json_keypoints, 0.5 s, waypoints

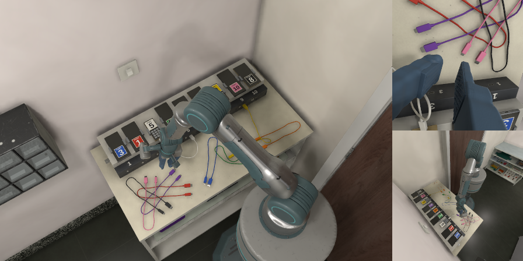R 512 238 937, 7 22 -97, 29 93 23, 21. Base. Camera -120 429 2403, 42 -24 -88, -55 -84 -3
{"arm": {"points": [503.1, 212.1, 1053.6, 505.9, 219.5, 932.2, 517.7, 257.4, 941.6]}, "base": [0.0, 0.0, 0.000]}

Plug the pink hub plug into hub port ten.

{"arm": {"points": [521.6, 308.3, 1015.8, 526.6, 315.3, 894.4, 548.0, 348.8, 904.1]}, "base": [-0.1, 0.0, 0.000]}
